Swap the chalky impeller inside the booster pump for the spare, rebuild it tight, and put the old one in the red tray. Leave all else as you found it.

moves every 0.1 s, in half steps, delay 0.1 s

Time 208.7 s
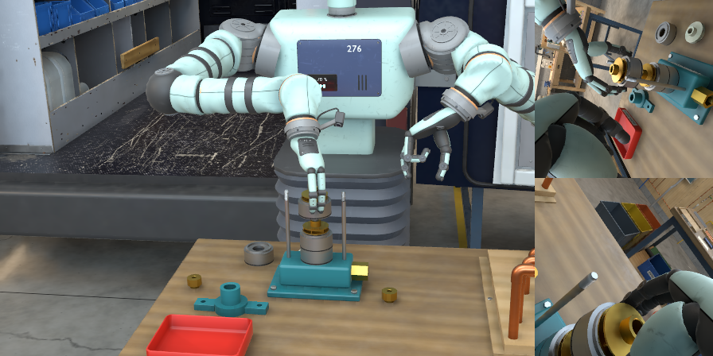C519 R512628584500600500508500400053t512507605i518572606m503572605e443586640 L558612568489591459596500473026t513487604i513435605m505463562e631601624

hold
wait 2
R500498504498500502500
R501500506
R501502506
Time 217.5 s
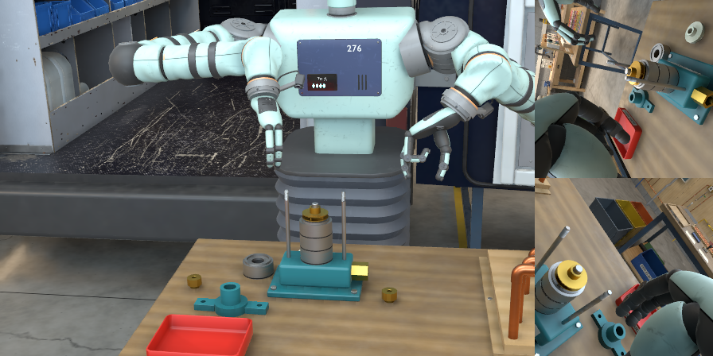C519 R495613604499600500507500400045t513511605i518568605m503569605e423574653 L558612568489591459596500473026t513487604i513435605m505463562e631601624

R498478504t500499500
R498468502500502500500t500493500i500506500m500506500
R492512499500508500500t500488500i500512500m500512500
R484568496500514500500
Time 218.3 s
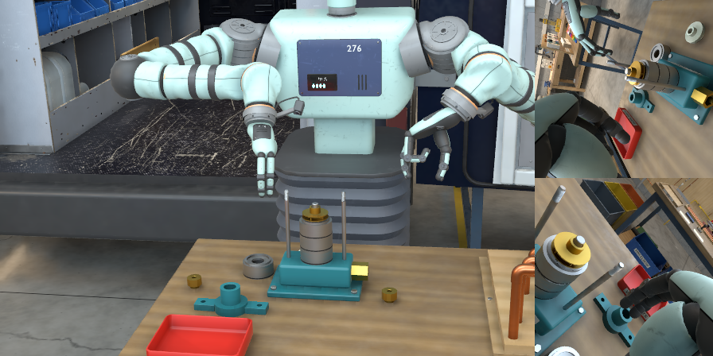C519 R491629602500600501494501400069t512499605i518580605m503580605e423583654 L558612568489591459596500473026t513487604i513435605m505463562e631601624

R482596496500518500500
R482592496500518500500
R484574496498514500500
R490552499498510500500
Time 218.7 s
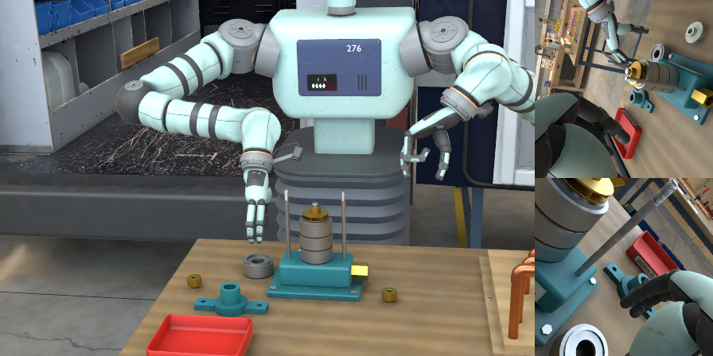C519 R486653600500600501479501402070t512498605i518580605m503581605e424600657 L558612568489591459596500473026t513487604i513435605m505463562e631601624

R494526499
hold
hold
hold
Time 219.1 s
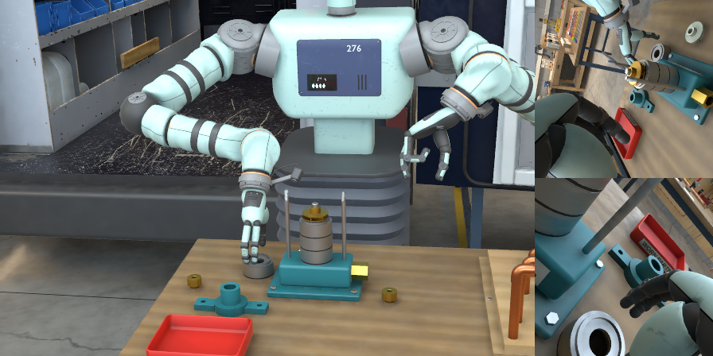C519 R485659600500600500476500403070t512498605i518580605m503581605e425602658 L558612568489591459596500473026t513487604i513435605m505463562e631601624

R500510502
R500526502
R500528502
R500522502
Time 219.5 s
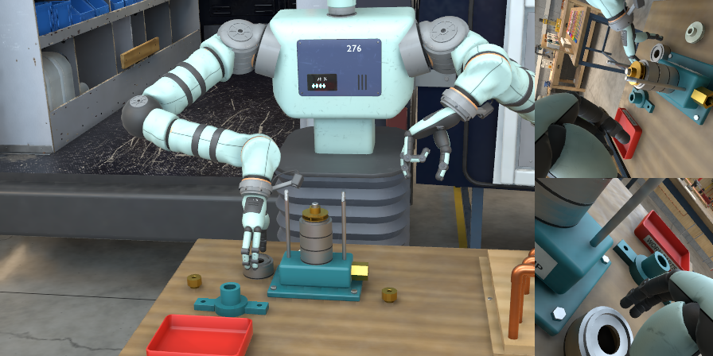C519 R485663600500600500476500403070t512498605i518580605m503581605e426605659 L558612568489591459596500473026t513487604i513435605m505463562e631601624

R500514504
hold
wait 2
R500496500t500505500i500494500m501494500
R500496500500502500500t500511500i500488500m501488500
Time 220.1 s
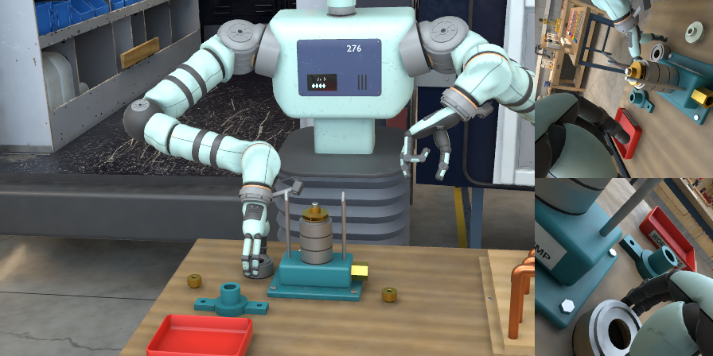C519 R485665600500600500476500403070t512498605i518580605m503581605e426606659 L558612568489591459596500473026t513487604i513435605m505463562e631601624

Rt500503500i500498500m500498500
Rt500508500i500495500m500498500
Rt501513500i500493500m500498500
Rt501516499i500490500m500495500
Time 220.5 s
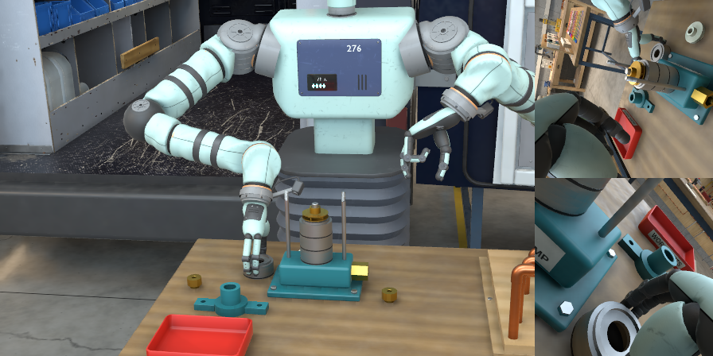C519 R485665600500600500475500403055t513506605i518574605m504574605e426606659 L558612568489591459596500473026t513487604i513435605m505463562e631601624

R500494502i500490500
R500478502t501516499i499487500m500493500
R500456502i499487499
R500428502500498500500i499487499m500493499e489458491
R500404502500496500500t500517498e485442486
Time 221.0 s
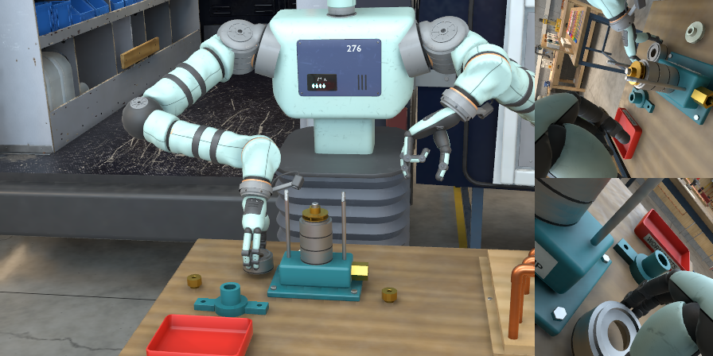C519 R485661600500600500475500403053t513507605i518573605m503573605e426604658 L558612568489591459596500473026t513487604i513435605m505463562e631601624

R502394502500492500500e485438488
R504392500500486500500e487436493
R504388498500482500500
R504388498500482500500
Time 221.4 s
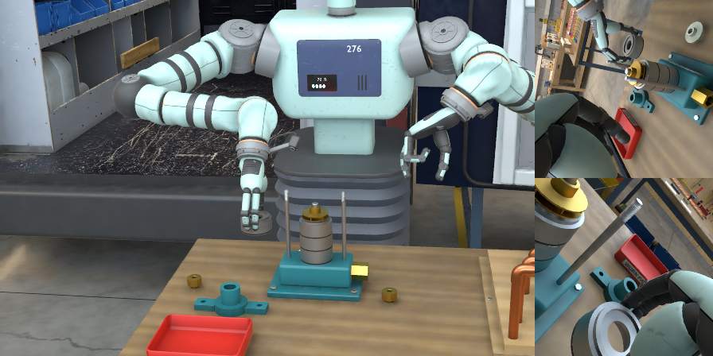C519 R485639600500600500482500402053t512506605i518572605m503572605e422590656 L558612568489591459596500473026t513487604i513435605m505463562e631601624

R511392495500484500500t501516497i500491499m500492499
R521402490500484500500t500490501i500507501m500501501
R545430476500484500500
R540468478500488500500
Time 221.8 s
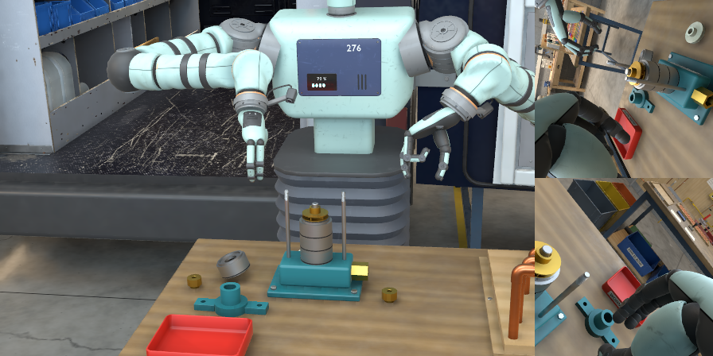C519 R489614597500600499497499400032t513519604i517563605m503566605e424575652 L558612568489591459596500473026t513487604i513435605m505463562e631600624

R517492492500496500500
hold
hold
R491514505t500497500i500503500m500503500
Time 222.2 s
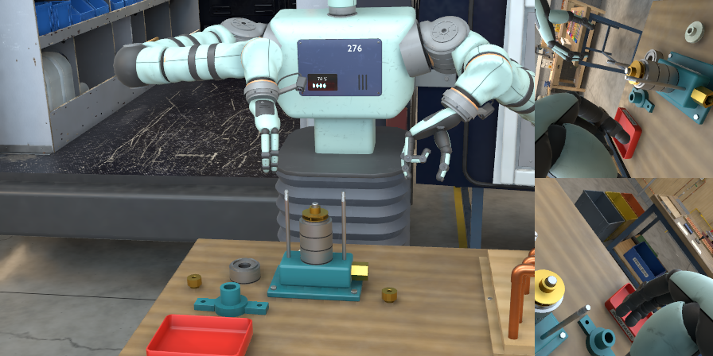C519 R493613595500600500500500400045t513510604i517569606m503568605e426575651 L558612567489591459596500473026t513487604i513435605m505463562e631600624

R488536503500498500500t500492500i500508500m500509500
R482558502500496500500t500488500i500511500m500512500
R476572502500496500500
R472578503
